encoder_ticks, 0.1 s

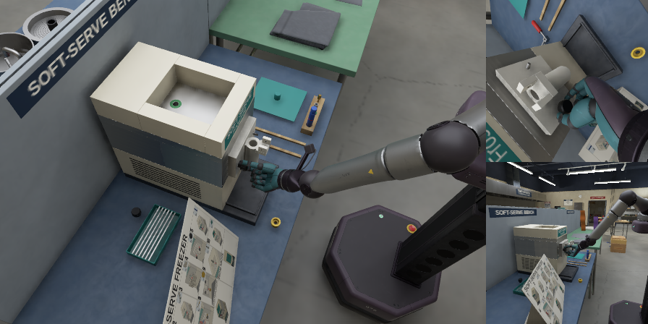R joints -60 83 -30 76 -90 21 -47, 656 282 254, 100 8 -1, 2 -33 -94, 18, tips 17 23 125, 15 68 125, 6 45 71, -10 42 62, -21 41 56. Torso joints 900. Base. Camera 443 847 1188, 20 -51 -83, -90 -43 4
1371,2988,1702,2918,1025,2284,1509,18,17,23,125,15,68,125,6,45,71,-10,42,62,-21,41,56,900,0,0,2048

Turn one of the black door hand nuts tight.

1370,2988,1702,2917,1024,2283,1510,23,8,20,125,22,70,125,6,45,70,-10,41,61,-21,41,55,900,0,0,2048
